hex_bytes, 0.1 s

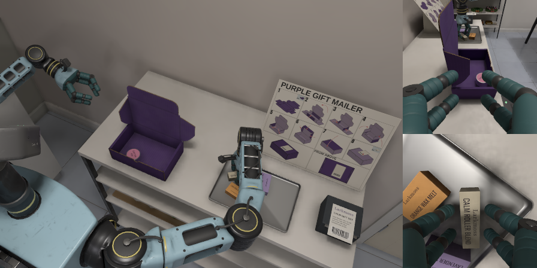R 178 996 579, 0 100 0, -16 0 99, 37, tips 19 -27 131, 19 27 131, -19 27 131, -19 -27 131. L -361 807 778, 82 42 -39, -43 0 -90, 29, tips 19 23 131, 19 -23 131, -19 -23 131, -19 23 131. Base. Camera 1029, 3 80 61, 100 -3 0

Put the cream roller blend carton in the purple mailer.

7FB7FE80A800800800AA8800800800800800800800800800800800800800800800800800800BC8800800800800800800800800800800800800800800800
